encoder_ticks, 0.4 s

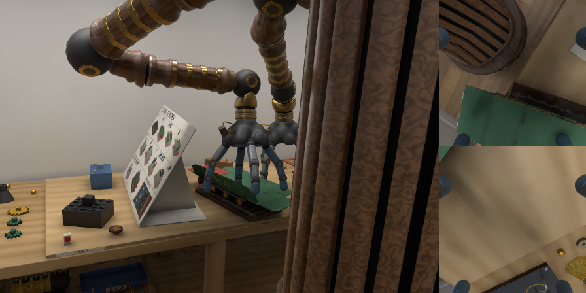R joints -67 88 126 91 -93 -45 33, 636 10 85, 10 -14 -98, 57 -81 18, 193, tips 0 -106 180, 107 0 179, 0 107 179, -107 0 179. L joints 61 67 -119 127 71 -87 -12, 370 186 117, -29 -2 -96, -9 100 0, 195, tips 0 107 179, 108 0 179, 0 -107 179, -107 0 179. Torso joints 496. Base. Camera -605 331 479, 97 -7 -25, -6 -100 5
1287,3044,3483,3082,992,1535,2425,193,0,-106,180,107,0,179,0,107,179,-107,0,179,2737,2809,699,3497,2856,1058,1916,195,0,107,179,108,0,179,0,-107,179,-107,0,179,496,0,0,2048

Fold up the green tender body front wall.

1254,3083,3469,3118,967,1519,2442,195,0,-108,178,107,0,179,0,107,179,-107,0,179,2736,2808,703,3491,2870,1055,1910,195,0,107,179,107,0,178,0,-107,179,-107,1,179,493,0,0,2048
